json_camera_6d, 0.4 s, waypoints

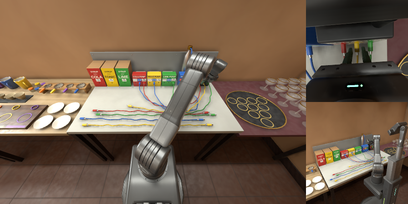R 463 -172 921, -1 35 94, 100 -1 1, 27. Base. Head 0 46. Camera 600, 0 -70 -72
{"arm": {"position": [0.463, -0.172, 0.921], "rotation": [-0.017, -0.937, 0.348, 1.000, -0.014, 0.012], "gripper": 0.027}, "base": [0.000, 0.000, 0.000], "head": [-0.003, 0.799]}

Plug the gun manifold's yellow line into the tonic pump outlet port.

{"arm": {"position": [0.411, -0.170, 0.859], "rotation": [-0.151, -0.929, 0.338, 0.986, -0.119, 0.115], "gripper": 0.027}, "base": [0.000, 0.000, 0.000], "head": [-0.002, 0.799]}
